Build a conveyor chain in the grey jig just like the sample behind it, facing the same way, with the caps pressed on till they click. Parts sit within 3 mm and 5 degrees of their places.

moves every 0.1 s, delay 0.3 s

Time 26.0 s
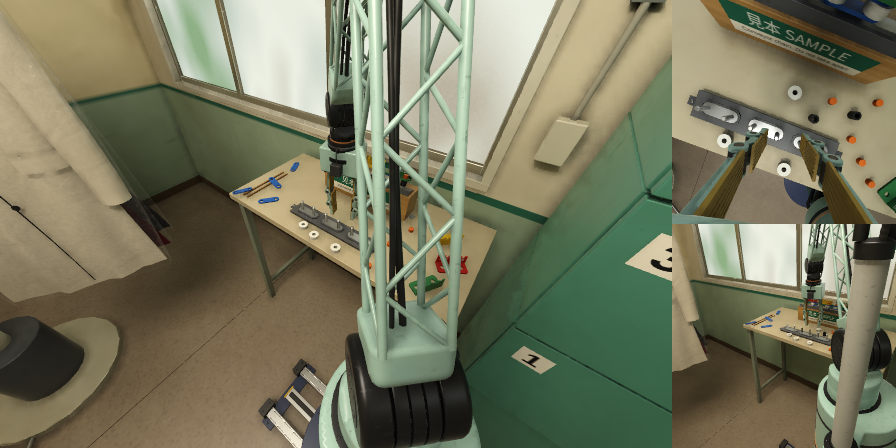C543 R504643426502600502591499460056e510461358

R460500540503484502500
R459501541503484502500
R459501542503483502500
R459501541504483502500
R459501541504483502500
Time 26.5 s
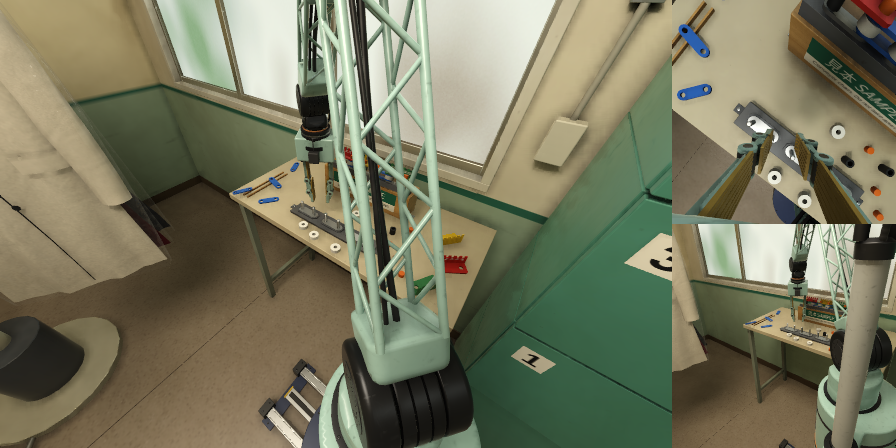C543 R483643447501600505599499488044e500469368

R459501541503483503500
R459502541503483503500
R459501540503484503500
R458501540504484502500
R460503542504483502500
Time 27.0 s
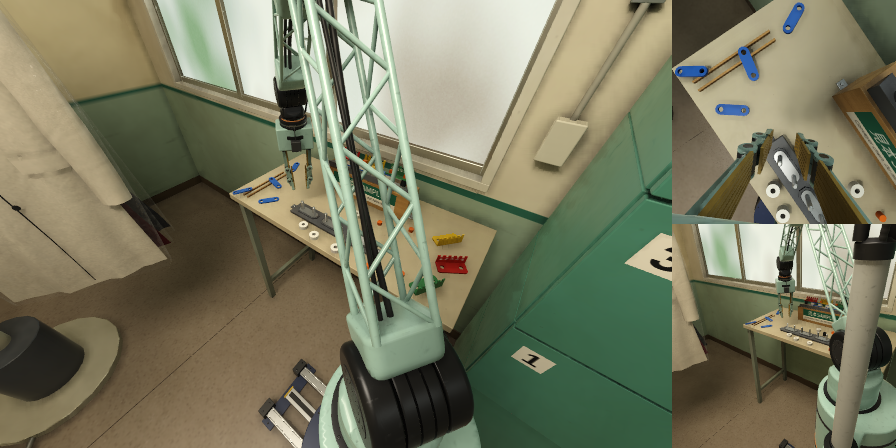C543 R465643467499600507599500516044e490478380

R459505541503483503500
R461510540503484503500
R464515536503485503500
R474520525503487503500
R485520514503491503500
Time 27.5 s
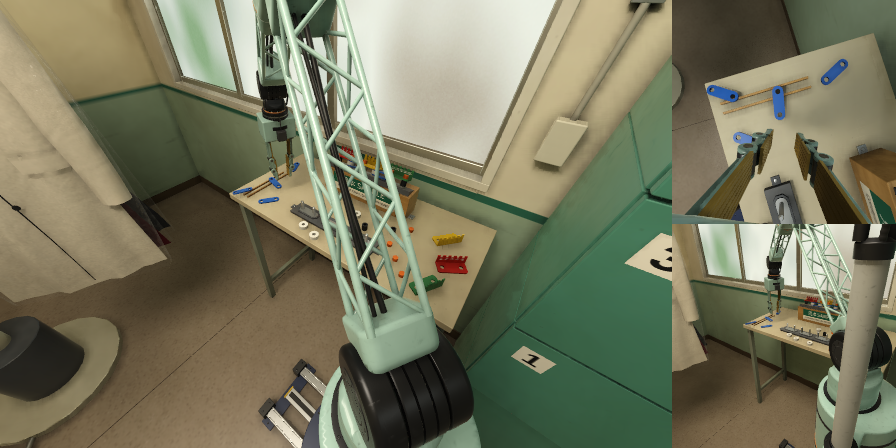C543 R442643490494600508588501547044e480492392

R494513506
hold
hold
R500500500
R500503500
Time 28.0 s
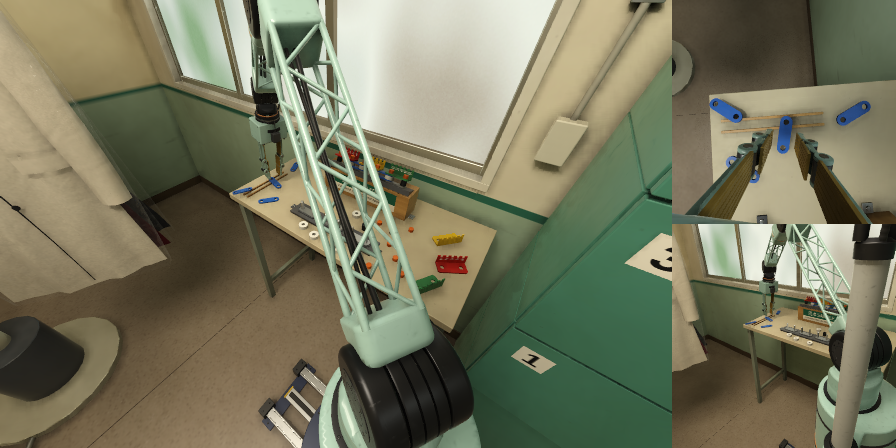C543 R431651501491599508578502563044e474504401

R500512501500499501500
R500522501499499502500
R500526501
R500520501499500501500
R500510500
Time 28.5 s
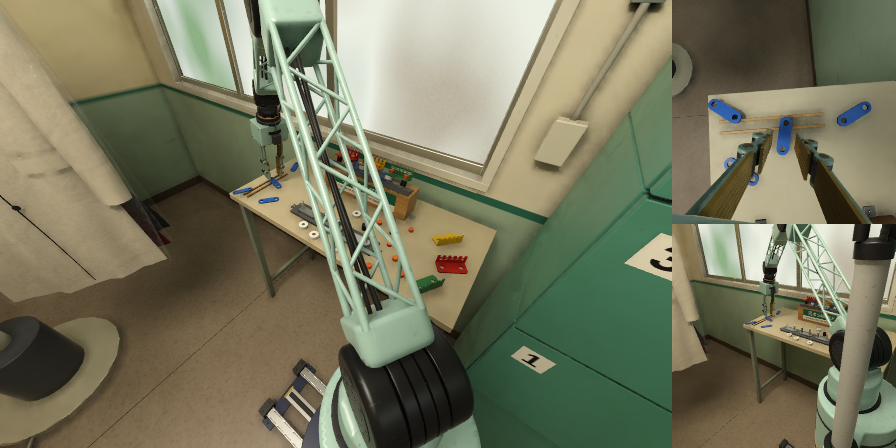C543 R431653502489599509577503563044e475504401

R500504500
hold
R500501500500500500472
hold
hold
